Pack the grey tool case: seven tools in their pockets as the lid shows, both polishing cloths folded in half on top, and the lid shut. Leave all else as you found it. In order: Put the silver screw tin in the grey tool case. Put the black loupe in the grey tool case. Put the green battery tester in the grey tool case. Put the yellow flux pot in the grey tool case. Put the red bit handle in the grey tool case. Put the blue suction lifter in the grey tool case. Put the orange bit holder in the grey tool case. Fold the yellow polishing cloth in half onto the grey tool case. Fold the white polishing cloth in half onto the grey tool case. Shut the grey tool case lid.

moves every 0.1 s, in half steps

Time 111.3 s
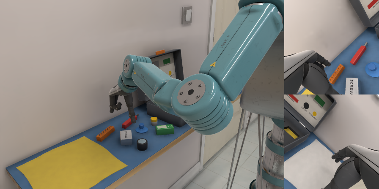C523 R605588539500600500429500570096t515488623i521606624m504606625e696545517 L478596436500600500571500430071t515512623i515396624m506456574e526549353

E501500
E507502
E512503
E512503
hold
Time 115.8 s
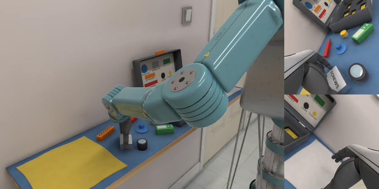C523 R605588539500600500429500570096t515488623i521606624m504606625e696545517 L481615427500600500509500400047t515496624i515411625m506457574e522543350

Lt500488500i500512500
Lt500496500i500503500
Lt500492500i500508500m500500497
Lt501486499i501514499
L506492508500502500500t501485499i501515499m500500497
L515480521500506500500t501483498i502516498m500500497
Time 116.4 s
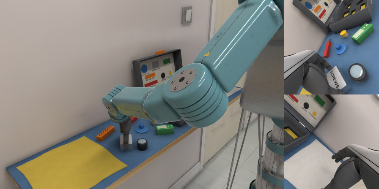C523 R605588539500600500429500570096t515488623i521606624m504606625e696545517 L482615428500600500509500400036t515489625i515419626m506456571e522543350

L529462541500508500500m500500497
L542448556499512498500i501516498m500500497
L550442570500516500500m500500497
L552446579502520499500
L555456585502524499500m500500497
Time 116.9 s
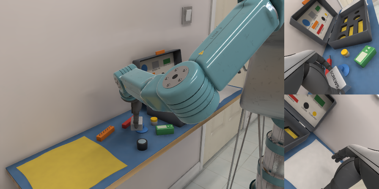C523 R605588539500600500429500570096t515488623i521606624m504606625e696545517 L492603443500600500497500400036t515488625i515419626m506456567e519543355

L556470589500528500500
L558478592500530500500m500500497
L558484595502532499500
L558484595502534499500
L558486595500534500500m500499499
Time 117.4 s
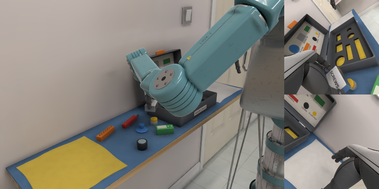C523 R605588539500600500429500570096t515488623i521606624m504606625e696545517 L507597467500600500470500405036t515488625i515419626m506456563e516550376

L558486595500532500500
L560488593500532500500
L560492593502530499500
L561498592502530499500
L558508585500526500500
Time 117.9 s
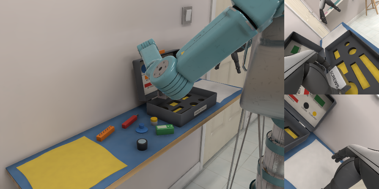C523 R605588539500600500429500570096t515488623i521606624m504606625e696545517 L523595491501600500444500417036t515488625i515419626m506455563e518551403

L550520570501522502500
L541534549501518502500
L531542531500514500500
L523546518500510500500
L515544508
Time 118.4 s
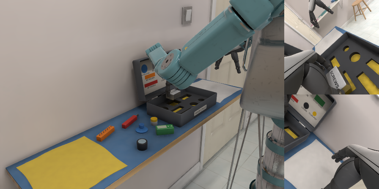C523 R605588539500600500429500570096t515488623i521606624m504606625e696545517 L533603503500600499432500427036t515488625i515419626m506455563e525551418

L510534502503504500500
hold
L502504499500500500500
hold
L500500500
hold
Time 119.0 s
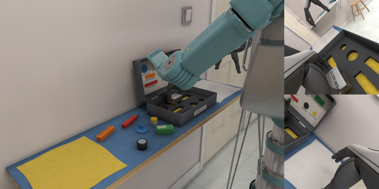C523 R605588539500600500429500570096t515488623i521606624m504606625e696545517 L534608503500600500431500428036t515488625i515419626m506455563e527552419

L497502503
L495506504
L495510504
L498512501
L500512500
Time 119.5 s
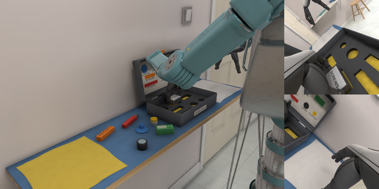C523 R605588539500600500429500570096t515488623i521606624m504606625e696545517 L533610504500600500431500428036t515488625i515419626m506455563e527552420

L500512500
L500512500500502500500
L500512500
L500512500
hold
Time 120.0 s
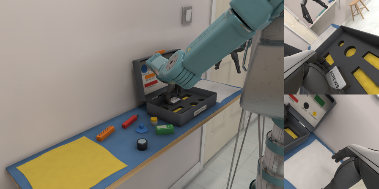C523 R605588539500600500429500570096t515488623i521606624m504606625e696545517 L533613504500600500430500428036t515488625i515419626m506455563e528552421

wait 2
L500500500t500492499i501508499
Lt500501500i500501500
Li500499500
Lt500501500i500498500
Lt500501500i500498500
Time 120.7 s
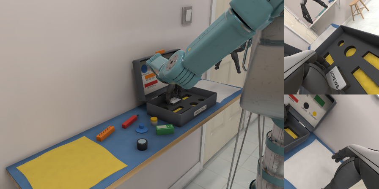C523 R605588539500600500429500570096t515488623i521606624m504606625e696545517 L533613504500600500430500428039t515490625i515417626m506455563e528552421

Lt500502500i500497500
Lt500506500i500494500m500501504
Lt500505500m500502507
Lm500501509
hold
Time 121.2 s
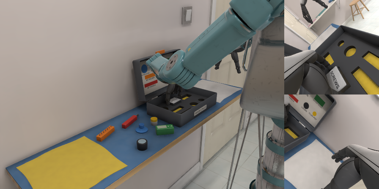C523 R605588539500600500429500570096t515488623i521606624m504606625e696545517 L533613504500600500430500428047t515496625i515411626m506457569e528552421

L500490500500498500500m500499505
L500470500500494500500
L496458501500486500500
L494458502500476500500
L488466492500468500500
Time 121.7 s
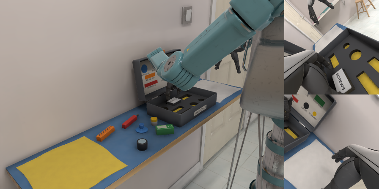C523 R605588539500600500429500570096t515488623i521606624m504606625e696545517 L533606504500600500438500422048t515496625i515411626m506456574e526552418

L483470473500464500500
L476476447500462500500
L472480429500462500500
L469484416500462500500
L467486408500462500500
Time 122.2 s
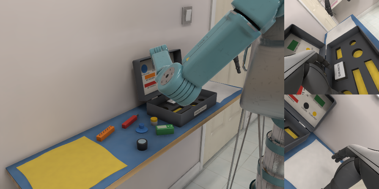C523 R605588539500600500429500570096t515488623i521606624m504606625e696545517 L527600493500600500464500407048t515496625i515411626m506456574e522556398

L466488403500462500500
L465488402499462498500
L463488403499462498500
L462490404500464500500
L462490407500464500500
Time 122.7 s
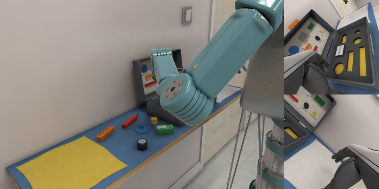C523 R605588539500600500429500570096t515488623i521606624m504606625e696545517 L518597468500600500498500400048t515496625i515411626m506456574e523554370

L460492408499462498500
L457492411497462500500
L455494412498462501500
L455496412500462500500
L455498415500462500500
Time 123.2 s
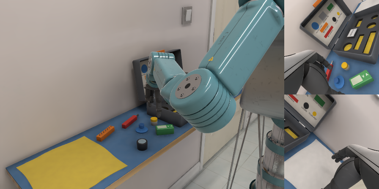C523 R605588539500600500429500570096t515488623i521606624m504606625e696545517 L506594442500600500534500406048t515496625i515411626m506456574e526544347

L458504421498464501500
L462514430498464501500e533484455
L469528440498464501500
L476540452500464500500
L484542469500470500500
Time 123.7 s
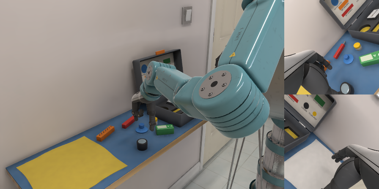C523 R605588539500600500429500570096t515488623i521606624m504606625e696546517 L497598426500600500560500420048t515496625i515411626m506456574e534541337

L493538482498478501500
L496526493498486501500
L500512497
hold
L500500500
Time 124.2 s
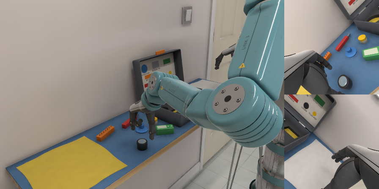C523 R605588539500600500429500570096t515488623i521606624m504606625e696546517 L496605422500600500571500430048t515496625i515411626m506456574e539546338

hold
L498504501t500498500i500502500
L498522504t500492500i500508500
L496542508t500499500i500501500
L496550508t500494500i500506500m500500499
L498546504t500498500i500503500m500500501
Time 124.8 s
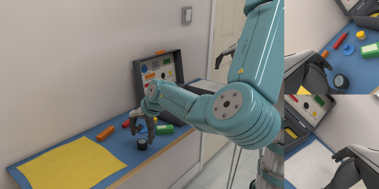C523 R605588539500600500429500570096t515488623i521606624m504606625e696546517 L495612423500600500571500430042t515492625i515415626m506456574e541550340

L500528500t500497500i500504500
Lt500497500i500503500m500500501
Lt500497500
Lt500497500
Lt500495499i500506499m500500499
Lt500497500i500505500
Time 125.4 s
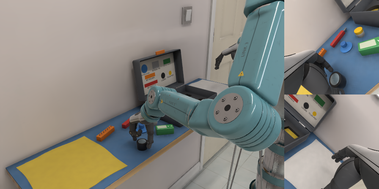C523 R605588539500600500429500570096t515488623i521606624m504606625e696546517 L495615423500600500571500430034t515487625i515420626m506456575e542551341

Lt500493500i500509500
Lt500489500i500510500
Lt500489500i500505500
Lt500501500i500502500m500500501
Lt500498499i501507499m500500499
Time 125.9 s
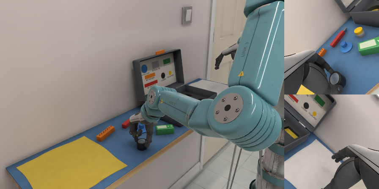C523 R605588539500600500429500570096t515488623i521606624m504606625e696546517 L495615423500600500571500430020t515478625i515429626m506456574e542551341

Lt501492498i502513497m500500497
Lt501485497i502516496
L506492511t501484497m500500497
L516480526t501483496i501515496m500500497
L531464547m500500497
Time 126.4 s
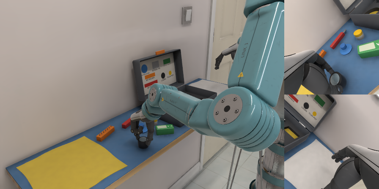C523 R605588539500600500429500570096t515488623i521606624m504606625e696546517 L497613426500600500571500430019t515479624i515432625m506456570e542552342

L542450564499500498500i502515496m500500497
L550440576m500500497
L554438580
L558446582m500500497
L562456584
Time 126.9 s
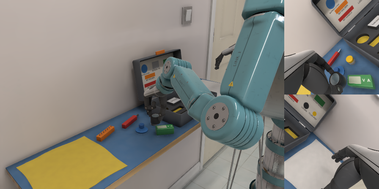C523 R605588539500600500429500570096t515488623i521606624m504606625e696546517 L509599444500600499571500430019t515478624i515432625m506456565e542562357

L569470586
L574482586m500499498
L577494587
L576502585
L574510586502500499500e536516584
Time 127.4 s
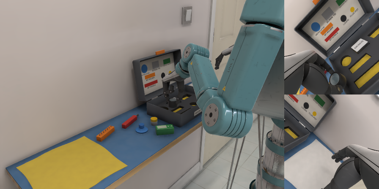C523 R605588539500600500429500570096t515488623i521606624m504606625e696546517 L528595467500600499571499430020t515478624i515432625m506455563e550571381

L574518586e523506580
L573524588e497496578
L570528587e496492579
L563530582e514494577
L561530577e534494568
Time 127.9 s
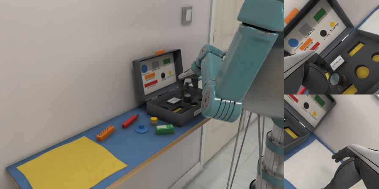C523 R605588539500600500429500570096t515488623i521606624m504606625e696546517 L545601487500600500571499430020t515478624i515432625m506455563e553571402

L553530560e535494554
L539528540
L522520520
L509508508
L503502500
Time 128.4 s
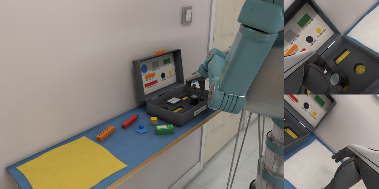C523 R605588539500600500429500570096t515488623i521606624m504606625e696545517 L555607499500600500571500430020t515478624i515432625m506455563e559570410

hold
hold
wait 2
L500502500
L499508498
L499512498
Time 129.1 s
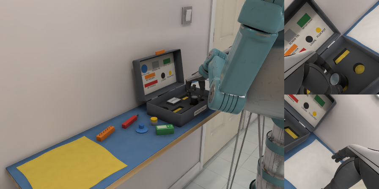C523 R605588539500600500429500570096t515488623i521606624m504606625e696545517 L556608499501600500571500430020t515478624i515432625m506455563e559570410

L497512500
L498512501
L500512500
L502512499
L500512500
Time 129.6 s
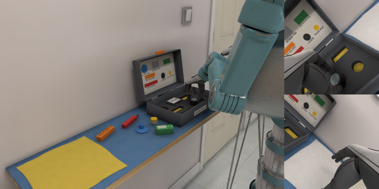C523 R605588539500600500429500570096t515488623i521606624m504606625e696545517 L555611499501600500571500430020t515478624i515432625m506455563e559570409

L500512500
L500508500
hold
hold
Lt502486497i502514496
Lt501494499i501506499
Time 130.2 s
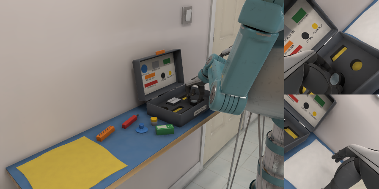C523 R605588539500600500429500570096t515488623i521606624m504606625e696545517 L555613499501600500571500430020t515478624i515432625m506455563e559570409

Lt500501500i500499500
hold
Lt500501500i500499500
Lt500502500i500498500
Lt500504500i500496500
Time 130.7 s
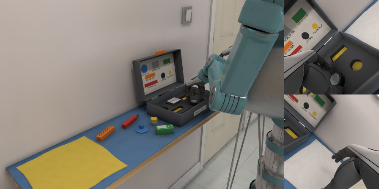C523 R605588539500600500429500570096t515488623i521606624m504606625e696545517 L555613499501600500571500430023t516481624i515429625m506455563e559570409

Lt500507500i500492500m500501505
Lt500504500m500502507
Lm500501509
Lm500500506
L499488498m500499504
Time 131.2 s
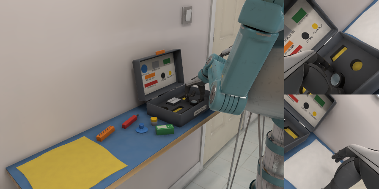C523 R605588539500600500429500570096t515488623i521606624m504606625e696545517 L555613499501600500571500430031t515486624i515421625m506457572e559570409

L497468497
L490452485501508502500m500500502
L479446468503518503500
L464456444503522503500
L447470424503524503500e434498414
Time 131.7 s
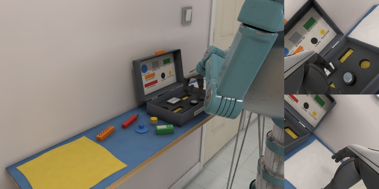C523 R605588539500600500429500570096t515488623i521606624m504606625e696545517 L551602492499600502564502423032t515486624i515421625m506457574e553571402

L438482413504524505500e424488397
L436490410504526505500
L434496409504526502500
L434498409504528502500
L433502410505530503500
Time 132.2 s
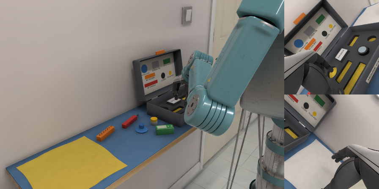C523 R605588539500600500429500570096t515488623i521606624m504606625e696545517 L534599469497600506544507410032t515486624i515421625m506457574e535563373

L433506413505532503500
L435510416506532501500
L439516421506532501500
L453524438506526501500
L473528458504518502500
